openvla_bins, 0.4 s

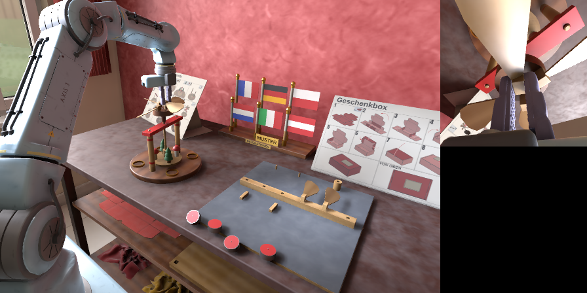R -180 -157 921, -2 91 40, -80 23 -56, 11. Base. Camera 500, 3 -91 -41

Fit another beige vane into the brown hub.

128 136 132 128 128 128 0 128 128 128
